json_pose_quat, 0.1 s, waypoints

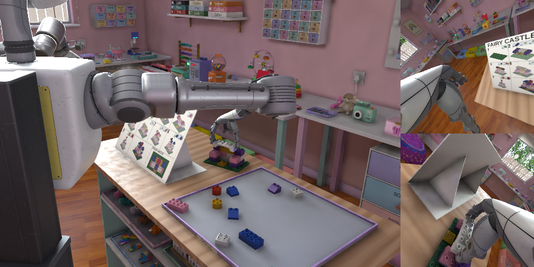R 583 -453 94, 0 0 -100, 48 88 0, 89, tips 10 -1 134, 26 104 136, 7 104 135, -12 46 60. L 552 107 315, 0 0 -100, -100 0 0, 104, tips 9 10 133, 25 -112 135, 6 -113 135, -11 -113 131. Base. Camera -726 -490 634, 93 10 -36, 10 -99 0
{"right": {"position": [0.583, -0.453, 0.094], "rotation": [0.001, 0.245, 0.970, 0.002], "gripper": 0.089, "thumb": [0.010, -0.001, 0.134], "index": [0.026, 0.104, 0.136], "middle": [0.007, 0.104, 0.135], "ring": [-0.012, 0.046, 0.060]}, "left": {"position": [0.552, 0.107, 0.315], "rotation": [0.000, 0.707, -0.707, -0.001], "gripper": 0.104, "thumb": [0.009, 0.010, 0.133], "index": [0.025, -0.112, 0.135], "middle": [0.006, -0.113, 0.135], "ring": [-0.011, -0.113, 0.131]}, "base": [0.000, 0.000, 0.000]}

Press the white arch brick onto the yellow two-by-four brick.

{"right": {"position": [0.582, -0.453, 0.077], "rotation": [0.001, 0.243, 0.970, 0.002], "gripper": 0.074, "thumb": [0.011, 0.048, 0.128], "index": [0.024, 0.079, 0.136], "middle": [0.006, 0.079, 0.133]}, "base": [0.000, 0.000, 0.001]}
